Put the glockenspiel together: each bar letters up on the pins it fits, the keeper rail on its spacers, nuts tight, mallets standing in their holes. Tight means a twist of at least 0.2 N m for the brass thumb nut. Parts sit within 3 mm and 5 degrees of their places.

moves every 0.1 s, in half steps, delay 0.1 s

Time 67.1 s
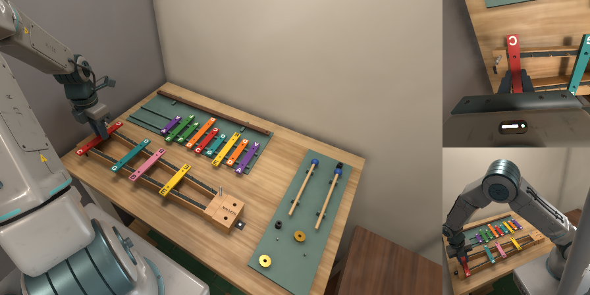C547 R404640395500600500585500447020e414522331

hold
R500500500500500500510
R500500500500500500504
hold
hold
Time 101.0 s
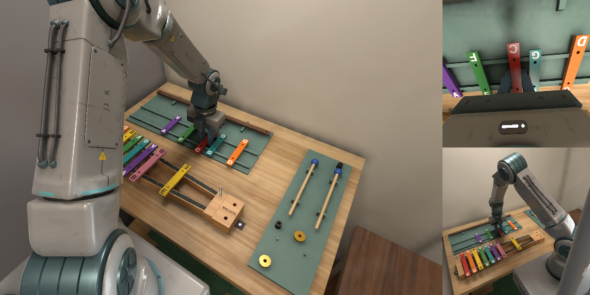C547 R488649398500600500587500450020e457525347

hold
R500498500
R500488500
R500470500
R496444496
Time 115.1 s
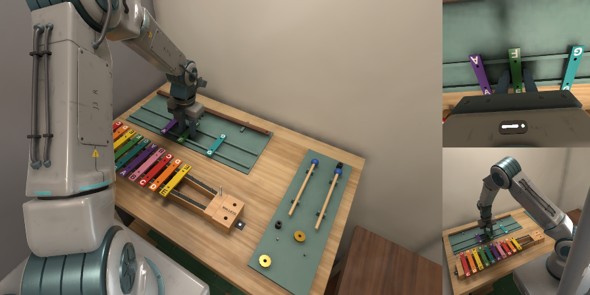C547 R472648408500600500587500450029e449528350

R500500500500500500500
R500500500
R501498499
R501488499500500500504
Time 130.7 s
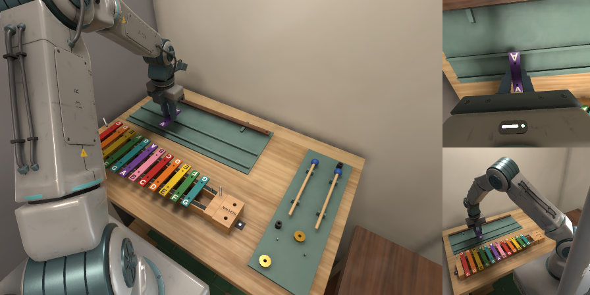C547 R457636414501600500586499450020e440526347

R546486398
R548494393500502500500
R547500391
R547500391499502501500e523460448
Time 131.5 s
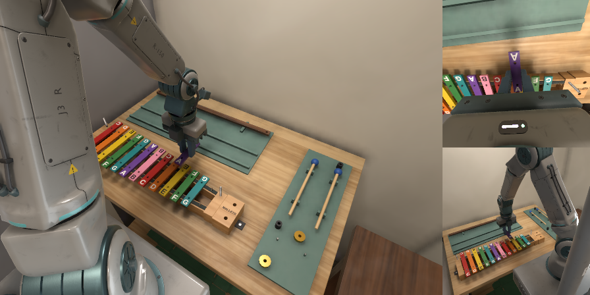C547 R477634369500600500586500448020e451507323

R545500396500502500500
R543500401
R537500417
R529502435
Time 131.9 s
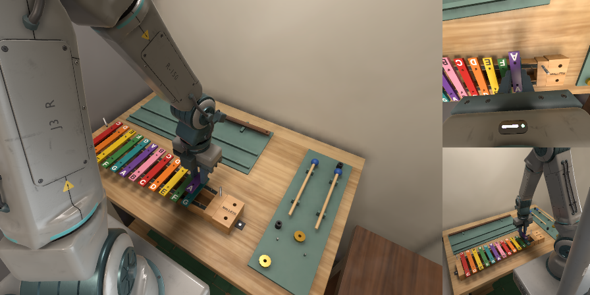C547 R487634347500600501585500447020e457501311

R519508458
R510512477
R502512491
R501508499
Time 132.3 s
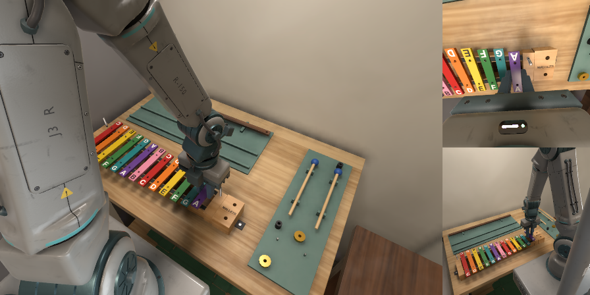C547 R491636339500600500585500447020e460500308

R500504500
R500502500
hold
hold
R500500500500502500500
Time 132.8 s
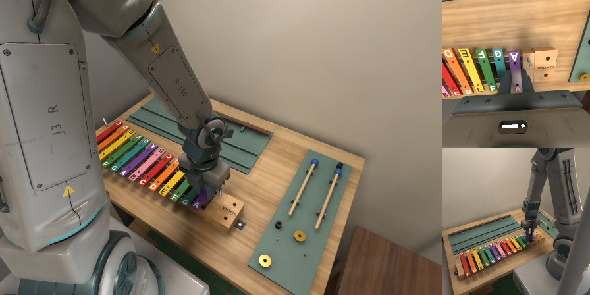C547 R491637339500600500585500447020e461501309

R501504501
R501506501
R501508501
R500510500
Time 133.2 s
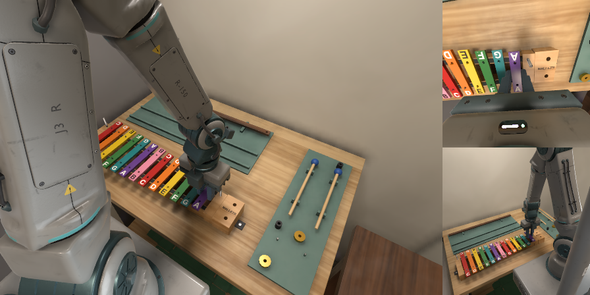C547 R491638340500600500584500446020e461501310

R500512500
R500512500
R500512500
R500510500
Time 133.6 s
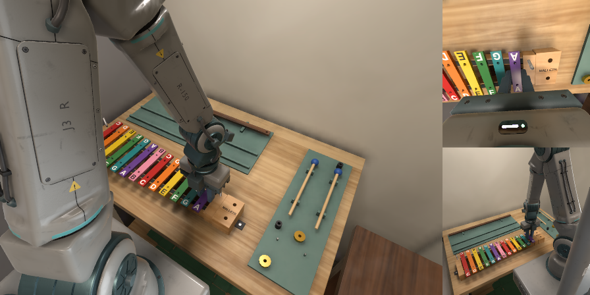C547 R491640340500600500584500446020e463502313

hold
hold
R500500500
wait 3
R500500500500500500510
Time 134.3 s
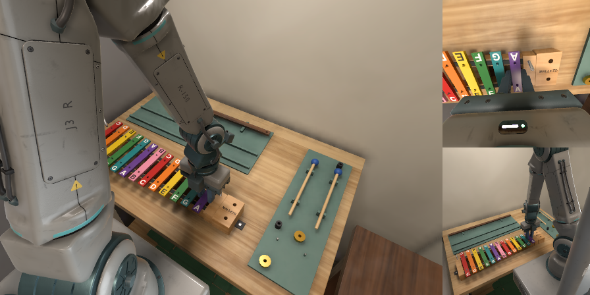C547 R491641340500600500584500446020e463503314

R500500500500500500504
hold
hold
R500498500
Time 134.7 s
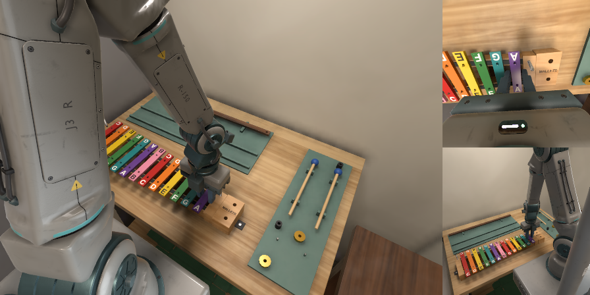C547 R491641340500600500584500446024e463503314

R500488500
R501474499
R508452497
R521440492500500500503
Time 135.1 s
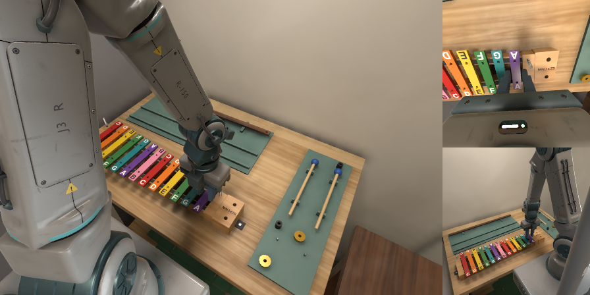C547 R491637339500600500584500446024e462501311

R554452482
R588474471499500501500
R607490465
R610498462500500500500
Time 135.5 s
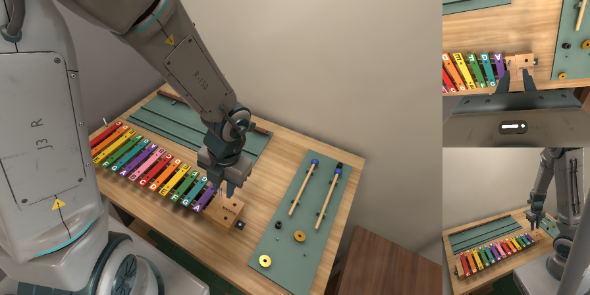C547 R505628335500600500584500446027e463499302

R608502460
R607506462
R600518466
R582534472
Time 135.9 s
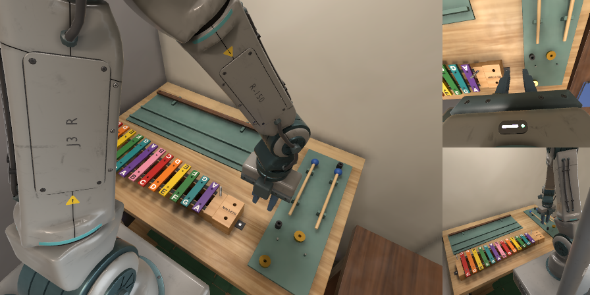C547 R528629327500600500584500446027e474502307

R547552483
R517558493
R501544499
R499528501e515514516
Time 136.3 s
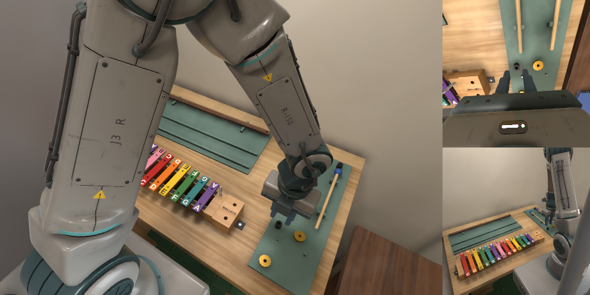C547 R537639324500600500584500446027e486508314

R499514501e506508511
R500506500e503504505
hold
hold
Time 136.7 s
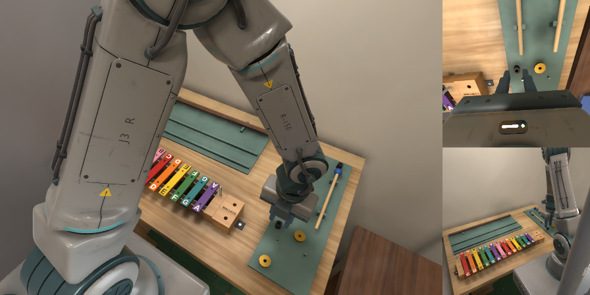C547 R537642324500600500585500447027e489510316

hold
R500510500
R503518500501498501500
R503522500
R503520500
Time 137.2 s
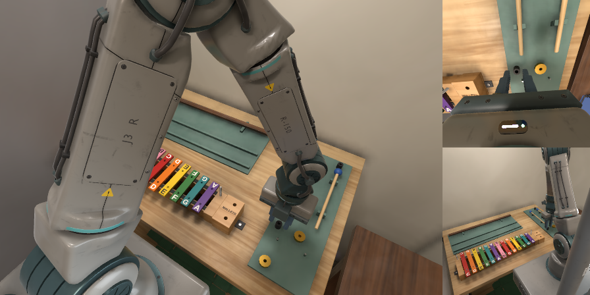C547 R537644324500600500585500447027e491512317

R500514500
R500506500500500500482
R500502500
hold
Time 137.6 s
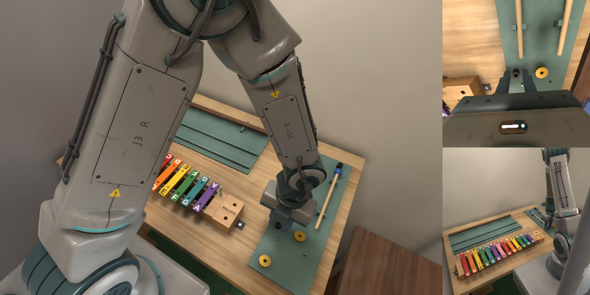C547 R538647324500600500585501447016e493513317

hold
R500498500
R500488500
R500472500
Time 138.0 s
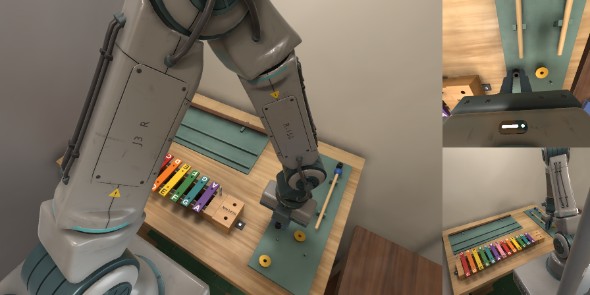C547 R538647324500600500585501447014e493513317

R500448500
R497426500
R479414508
R457418521
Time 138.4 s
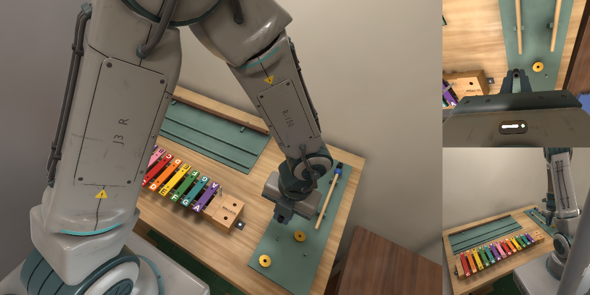C547 R537637324500600501585501447014e486508313

R427448536
R402482546
R395498551499500499500
R398500548
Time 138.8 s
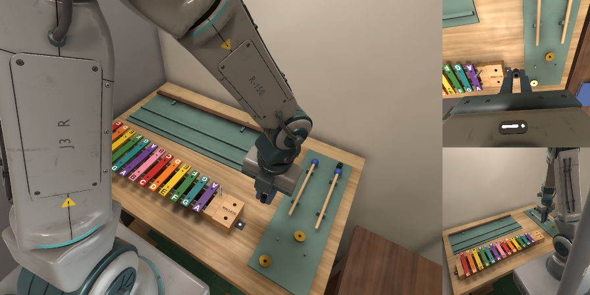C547 R523625331500600500585500447014e471501305

R413500540
R431502532
R456504522
R474506514
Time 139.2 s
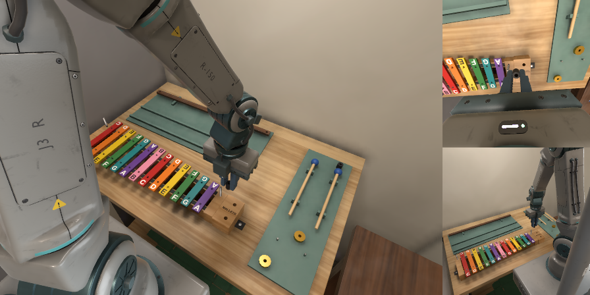C547 R504625339501600500585500447014e463498302

R488508505
R496506502
R500504500
hold
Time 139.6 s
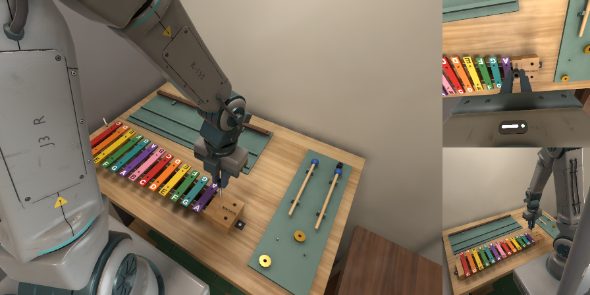C547 R500627341500600500585500447014e462499303

R500502500
hold
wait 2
R501502499
R501506499
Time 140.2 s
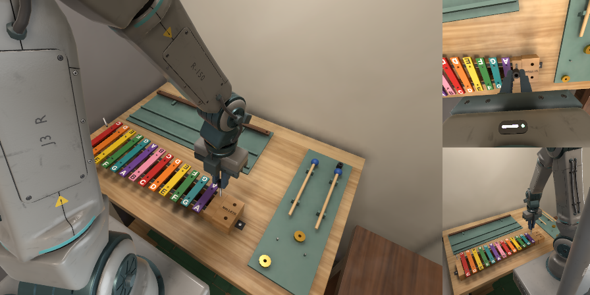C547 R500627341500600500585500447014e462499303

R501510499
R501510499
R500510500
R500512500
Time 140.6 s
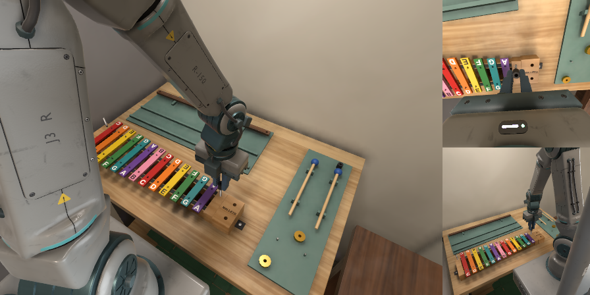C547 R500629341500600500585500447014e463499305

R500512500e498506517
R500512500
R500512500
R500510500
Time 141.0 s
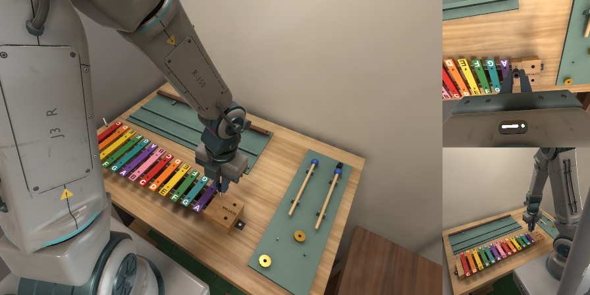C547 R500632341500600500585500447014e463500308

R500510500
R500512500
R500512500
R500512500
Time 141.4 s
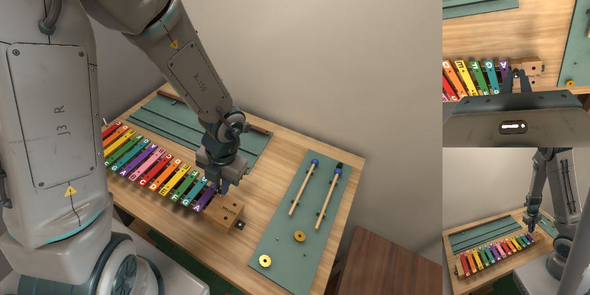C547 R500634341500600500585500447014e464501311

R499510499
R501510499
R500512500
R500512500
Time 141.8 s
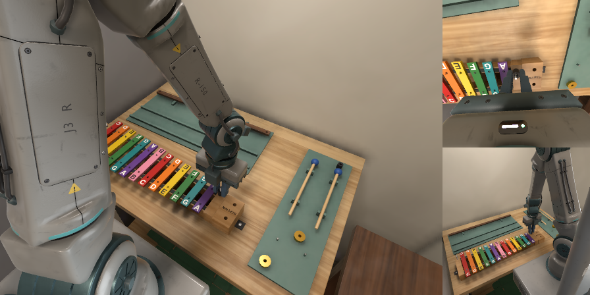C547 R500637341500600500585500447014e465502313

R500512500
R500510500
hold
hold
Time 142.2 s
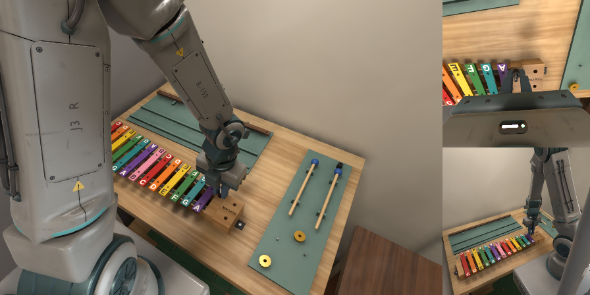C547 R500639341500600500585500447014e466503315

R500500500
hold
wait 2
R500500500500500500510
R500500500500500500508
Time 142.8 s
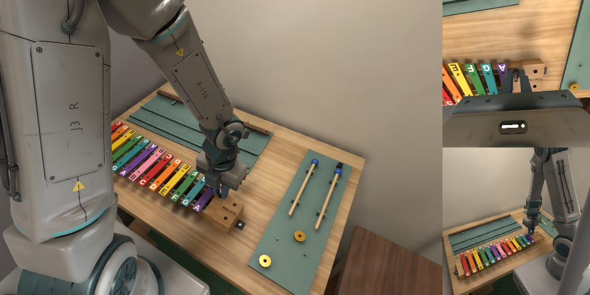C547 R500639341500600500585500447015e466503315

hold
hold
R500498500
R500486500
R504470501
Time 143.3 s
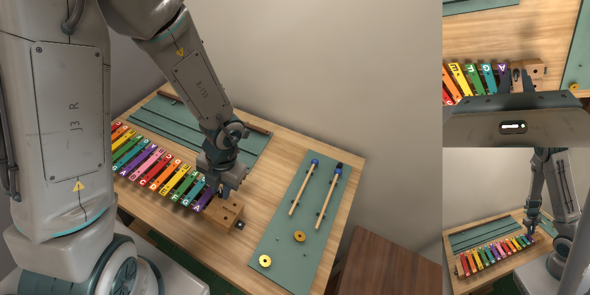C547 R500638341500600500585500447022e466503315

R514448505
R535438512500500500504
R572454524
R604482534
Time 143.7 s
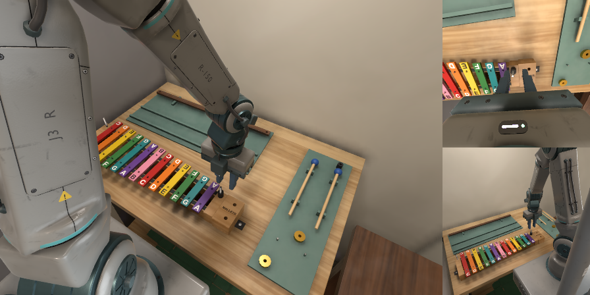C547 R506627343500600501585500447026e463500307

R620498540
R621500539
R621500539
R621502539500502500500
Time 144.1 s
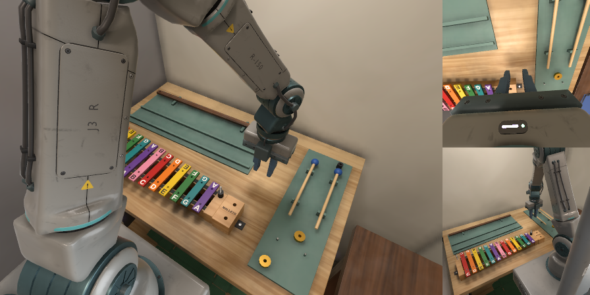C547 R531626351500600500585500447026e473506318

R621502539
R621500539
R621500539e570562542
R621502539e573570536
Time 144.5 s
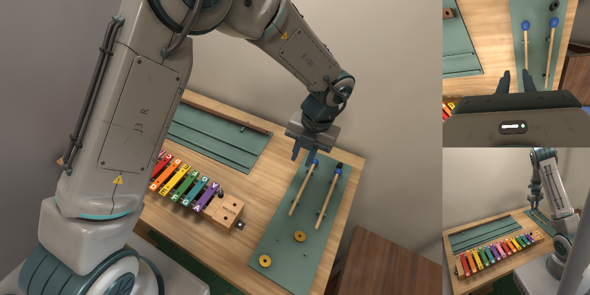C547 R557626360499600499584500446026e489517328

R621502539e578576527
R620506537e582584520
R611520535e581594514
R594538530e574596510
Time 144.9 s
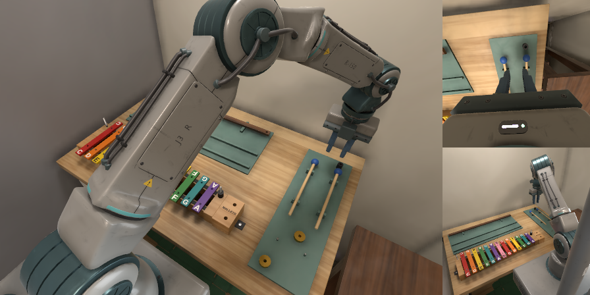C547 R582627368499600499585500447026e505534335

R556556518e549574509
R520566507
R500554503
R499534501
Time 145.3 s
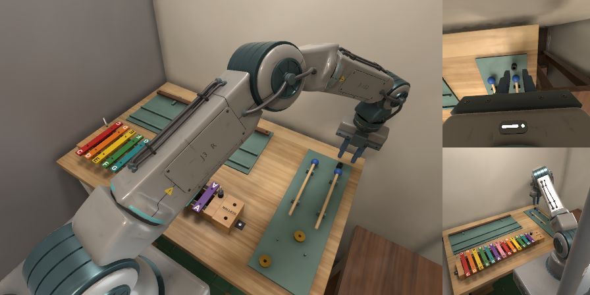C547 R592639371500600499585500447026e517551337

R500518500
hold
hold
hold
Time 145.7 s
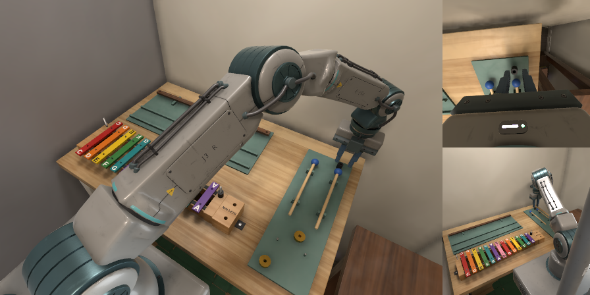C547 R592642371500600500585500447026e517552337

R496506502
R493512505
R495518503
R499522501501500501500
R500518500
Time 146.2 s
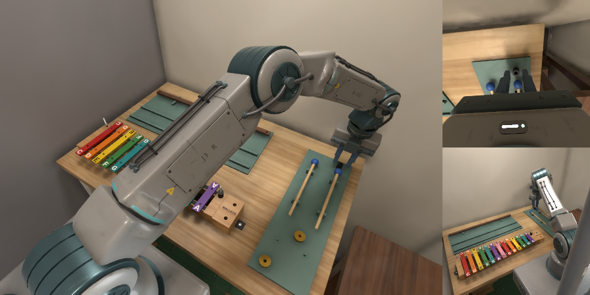C547 R591645372500600500585500447026e517553338

R500512500
hold
R500502500501500499483
R500502500
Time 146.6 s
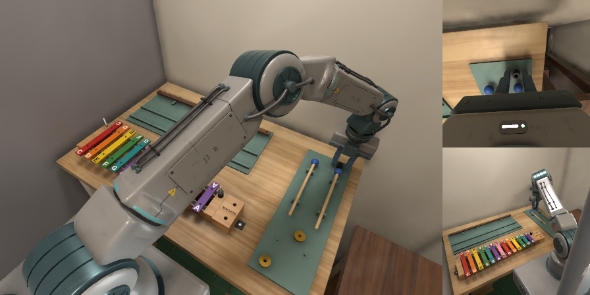C547 R591648372499600500585501447026e518554338

hold
hold
R500498500
R500486500499500501494
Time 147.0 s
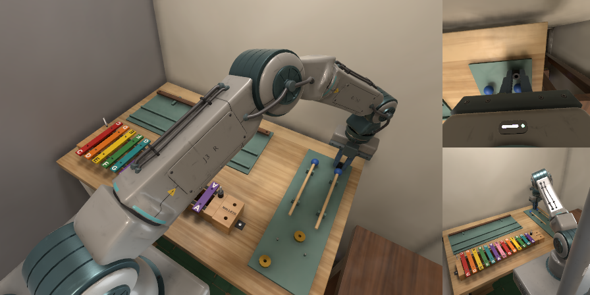C547 R591648372500600501585500447015e518554338

R500468500500500500504
R500442500
R494422500500500500500
R475412504
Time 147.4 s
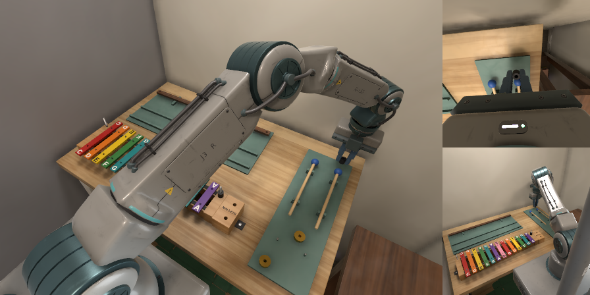C547 R591639372500600501585500447015e517551337

R448418510
R413448519e427430510
R389480522
R378498525
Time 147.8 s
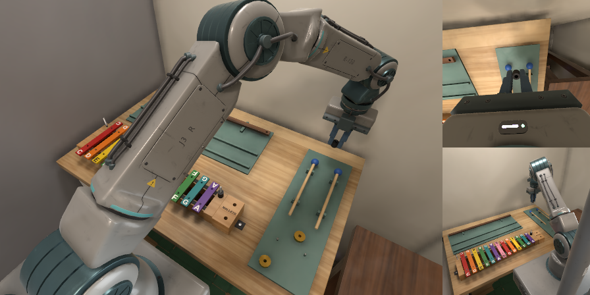C547 R577625375500600501585501447015e506537337

R378500522
R378500522
R377500524
R378498525497500500500
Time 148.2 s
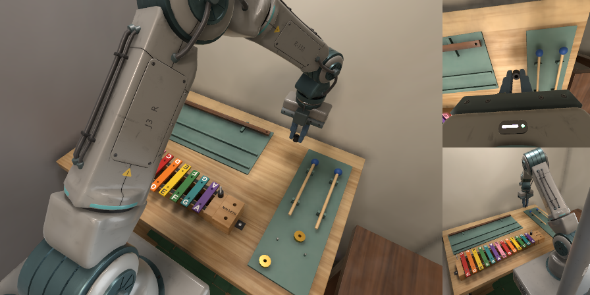C547 R551625380500600501584500446015e489525337

R379498523e425470497
R379500523e427472494
R378500522e431474490
R379498523e436478488
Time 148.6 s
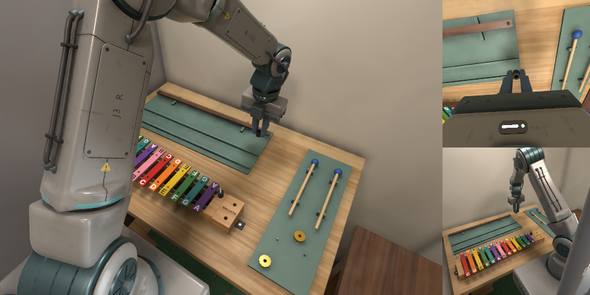C547 R525625385500600500584500446015e473517336

R379500523e437482489
R379500523
R379500523
R379500523
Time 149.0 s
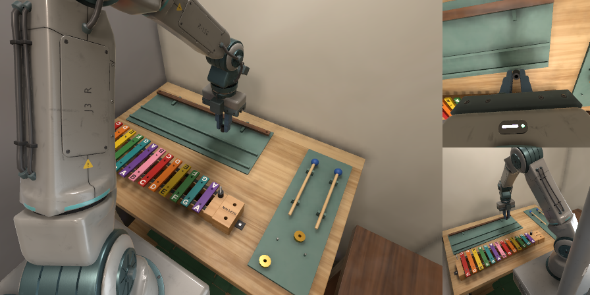C547 R498625389500600500584500446015e459513333

R379500523
R379500523
R379500523
R378500525
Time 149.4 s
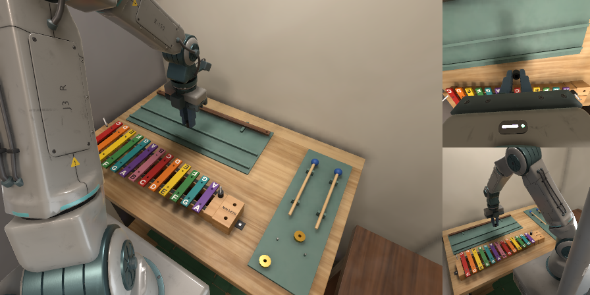C547 R472625394500600500584500446015e448511331

R378500525e440508498
R381500525
R381500525
R379500523500498500500
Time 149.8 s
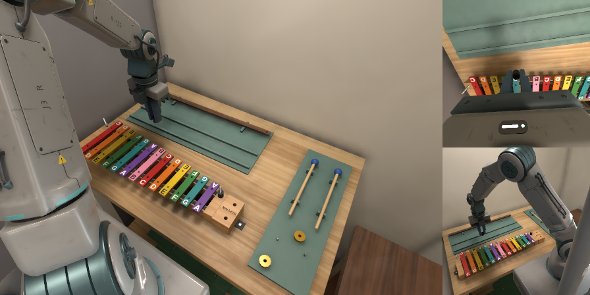C547 R446625399500600500584500446014e435513330

R379500523
R382500523500500500500
R388500523
R402500519
